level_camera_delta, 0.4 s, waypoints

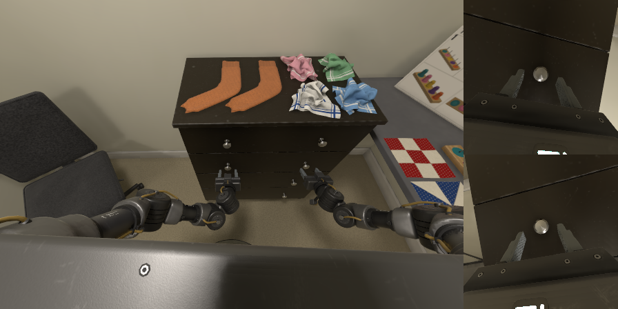R 383 781 409, -1 50 87, -100 0 -1, 65. L -19 785 403, -1 50 87, -100 0 -2, 65. Base. Camera 870, 0 84 54, 100 0 0

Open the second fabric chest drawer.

R499515525500500500489 L499513524499500500489 B500500500
